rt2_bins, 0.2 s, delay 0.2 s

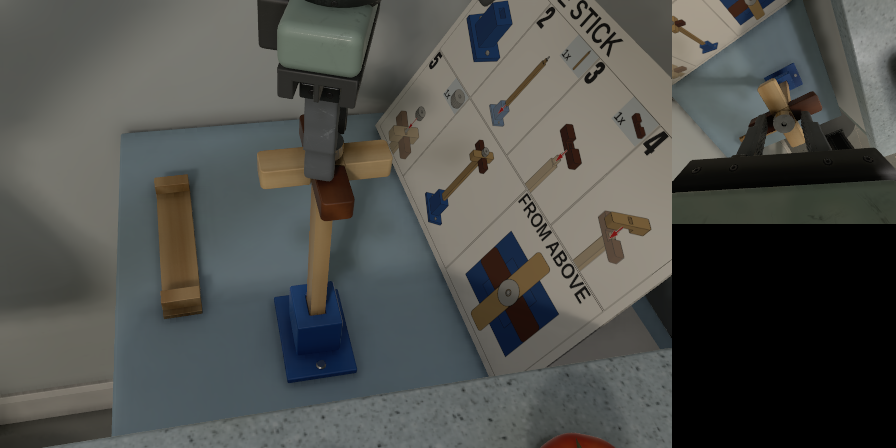R 602 134 267, 0 0 -100, -37 -93 0, 42. Camera 517 -213 574, 18 64 -75, 98 -21 6

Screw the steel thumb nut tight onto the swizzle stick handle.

0 128 128 128 128 128 128 250
